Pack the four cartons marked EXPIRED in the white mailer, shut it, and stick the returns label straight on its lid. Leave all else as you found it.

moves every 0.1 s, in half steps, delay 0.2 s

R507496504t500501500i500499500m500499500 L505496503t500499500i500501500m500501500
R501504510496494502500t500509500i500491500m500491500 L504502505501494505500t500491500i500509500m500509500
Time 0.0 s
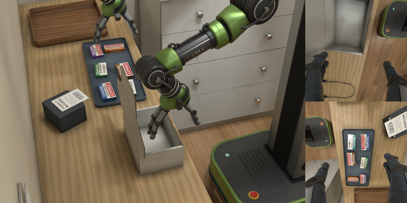C540 R464718605500600500405500468126t500425646i512574647m488574647e522631633 L514737501500600500595500532126t500575645i512426647m488426647e569647531

R494514519493488508500t500512500i500488500m500488500 L501510510505486512500t500488500i500512500m500512500
R486532536489476512500t500511499i500489499m500489499 L501518514509472521500t500489500i500511500m500511500
R479544553484464516500t500510499i500490499m500490499 L497520521514460529500t500489500i500511500m500511500
R479550566483454518500t500511500i500489500m500489500 L501516526517450535500t500489500i500511500m500511500
R483550575485450519500t500512500i500488500m500488500 L502506529520448537500t500489500i500511500m500511500
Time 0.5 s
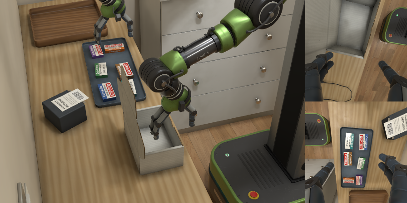C540 R461723610495600494410492456102t500440645i512559647m488559647e525637637 L513740503490599504589507546103t500561646i512441647m488441647e576654532

R491546580487448518500t500504500i500499500m500499500 L505490532524448539500t500489500i500511500m500511500
R501542583493448517500t500509500i500493500m500493500 L505474532527448538500t500489500i500511500m500511500
R513536586497448514500t500504500i500496500m500496500 L511458534531450538500t500489500i500511500m500511500
R522530591500448512500t500505500i500495500m500495500 L512442535534452538500t500489500i500511500m500511500
R534524593503448511500t500507500i500495500m500495500 L519422536537454537500t500489500i500512500m500512500
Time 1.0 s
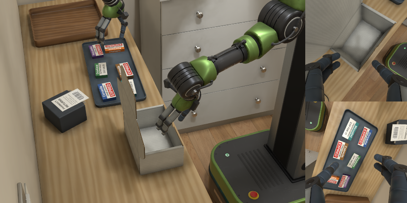C540 R458733627487597481435478427078t500453646i512548647m488548647e535654649 L512737510460591511560517578069t500543646i512458647m488458647e596668538

R543518598507448508500t500518498i500487499m500487499 L522404538539456536500t500496499i500504499m500504499
R553512601510448506500t500504500i500496500m500496500 L527390541541460537500t500485497i500512498m500512498
R561506604514448503500t500494500i500503500m500503500 L532382541542466535500t500496499i500503499m500503499
R569500606518450501500 L536378541540472534500t500487497i500510498m500510498
R574494604520452497500 L541376542539478532500t500504501i500498501m500498501
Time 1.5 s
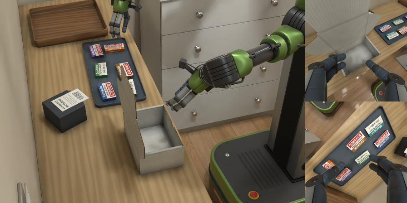C540 R468737648490598481470479407063t500461645i512541646m488541646e553668658 L516716518433572517528503596039t500528644i512471646m488471646e616677548

R578486602522454494500 L538390538535484527500
R582480599523458492500 L531410531528488520500
R576478585520464493500 L520442521517494514500
R564480569517474494500 L512470511
R543486545514484496500
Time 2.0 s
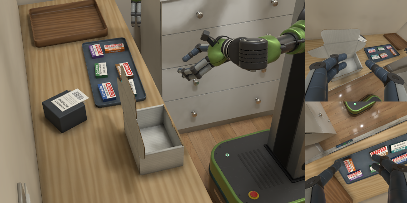C540 R484734670498600494503494400073t500455645i512544646m488544646e572676665 L523694526419554522516485597044t500531645i512470647m488470647e627680556

R522492522508492498500 L502498501502500501500
hold
hold
R502500501
hold
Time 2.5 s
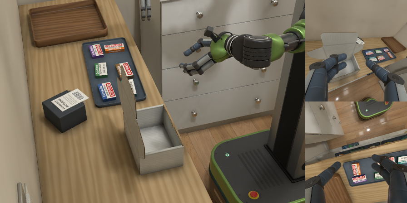C540 R489733676500600500510500401073t500455645i512544646m488544646e578678666 L524693526418553523516483597045t500532645i512470647m488470647e627680557

hold
hold
R503498502 L504498500
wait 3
B503503501
B509509503
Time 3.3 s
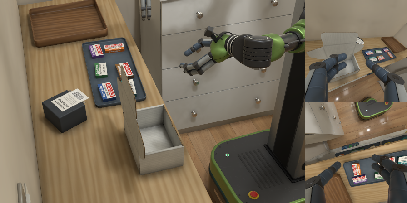C540 R490733676500600500510500401073t500455645i512544646m488544646e578678666 L524693526418553523516483597045t500532645i512470647m488470647e628680557

B518519505
B527528507
R498498487 B535535510
B540541512
B543544512
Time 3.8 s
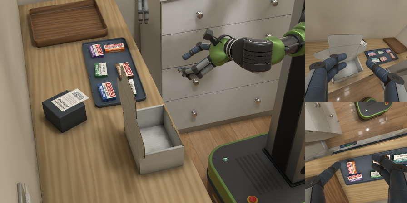C540 R484733663499600499512499401073t500455645i512544646m488544646e570678650 L521692514417552521514484598045t500532645i512470647m488470647e622680542

B544545512
B543543512
B539540511
B534535510
B527528508
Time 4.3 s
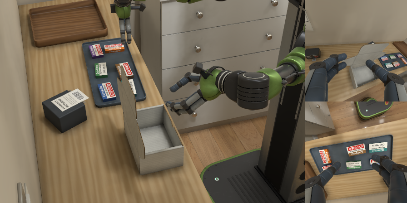C540 R467733624500600500517500401073t500455645i512544646m488544646e555678617 L511693477417553518510483598045t500532645i512470647m488470647e612680512

B519520506
B510511503
hold
hold
hold
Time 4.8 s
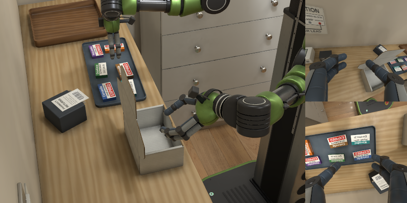C540 R461732605500600500519501402073t500455645i512545646m488545646e550678604 L508693459416553516508483598045t500532645i512470647m488470647e609680500

hold
hold
hold
hold
hold
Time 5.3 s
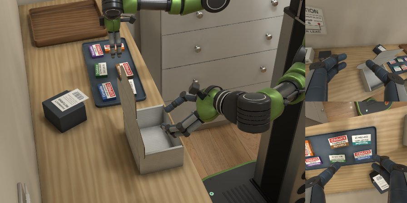C540 R461733607500600500519500402073t500455645i512545646m488545646e550678604 L508692461416553516508483598045t500532645i512470647m488470647e608680500

hold
hold
hold
hold
R501500498
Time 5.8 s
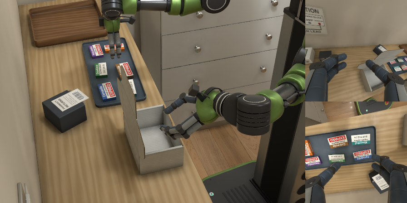C540 R461733607500600500519500402073t500455645i512545646m488545646e550678604 L508692461416553516508483598045t500532645i512470647m488470647e609680500

R503508499e498510499 L503508499e498510499
R502524501e498526499 L503524502e500526500
R503542502e498542499 L503542502e500542500
R502556501e498550499 L502556501e500550500
R502562501e498552499 L502562501e500552500
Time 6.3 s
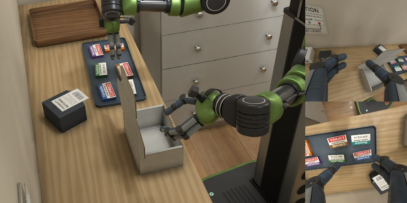C540 R461736607500600500519500402073t500455645i512545646m488545646e550682604 L508696461416553516508483598045t500532645i512470647m488470647e609683500

R500558500e498552499 L502558501e500552500
R502552501e498552499 L502554501e498552499
R502546501e498552499 L503546499e498552499
R502534501e498550499 L503534499e498550496
R502518501
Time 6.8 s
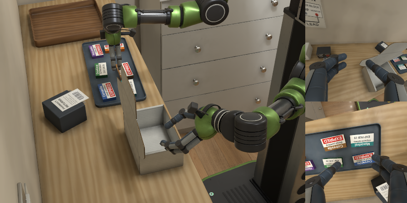C540 R461748607500600500519500402073t500455645i512545646m488545646e550693604 L508708461416553516508483598045t500532645i512470647m488470647e609695500

hold
L502500501
hold
hold
hold
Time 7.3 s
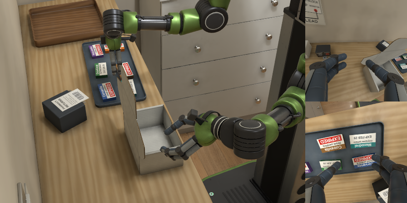C540 R461752607500600500519500402073t500455645i512545646m488545646e550697604 L508711460416553516508483598045t500532645i512470647m488470647e609699500

R495506543
R486514587
R482520621
R481520630500500500500
R482520631501500498500
R484518630
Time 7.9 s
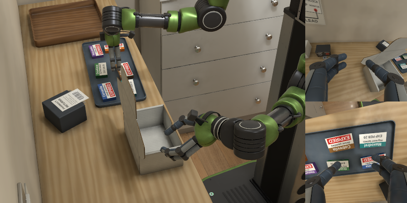C540 R459754621500600500519500402073t500455645i512545646m488545646e548697607 L508712460416553516508483598045t500532645i512470647m488470647e609699500

R482518628
R485518628
R484518630
R486518629
R485516631
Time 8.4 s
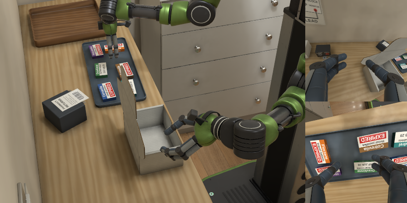C540 R454759650501600500519499402073t500455645i512545646m488545646e540694614 L508712461416553516508483598045t500532645i512470647m488470647e609699500

R488514623501498503500
R493508585
R498502542
hold
hold
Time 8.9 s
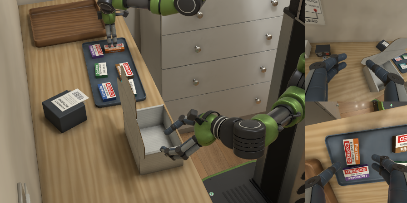C540 R451762674500600499520499402073t500455645i512545646m488545646e532690623 L508711461416553516508483598045t500532645i512470647m488470647e609699500

hold
hold
hold
hold
R502498497
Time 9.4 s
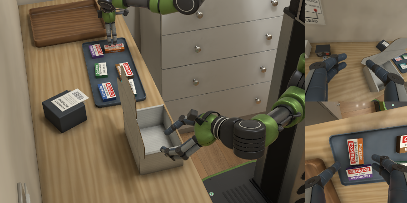C540 R451762675500600500520500402073t500455645i512545646m488545646e532690623 L508712461416553516508483598045t500532645i512470647m488470647e609699500

R502498497
hold
hold
R503524499t500505500i500496500m500496500
R503548499500502500500i500495500m500495500
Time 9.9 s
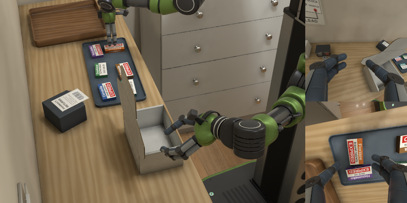C540 R451762674500600500520500402073t500455645i512545646m488545646e532690623 L508712461416553516508483598045t500532645i512470647m488470647e609699500

R503560499t500505500i500495500m500495500
R501554498t500505500i500495500m500495500
R501538498t500505500i500495500m500495500
R503524499t500505500i500495500m500495500
R503512499t500505500i500495500m500495500
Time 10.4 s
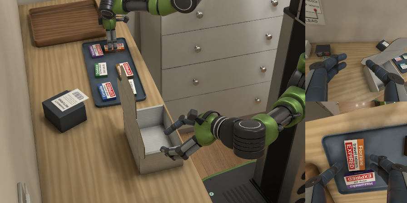C540 R451772674500600500519500402060t500461645i512539646m488539646e529688624 L508712461416553516508483598045t500532645i512470647m488470647e609699500

Rt500505500i500495500m500495500
Rt500505500i500495500m500495500
Rt500505500i500495500m500495500
Rt500505500i500495500m500495500
Rt500499500i500495500m500500501
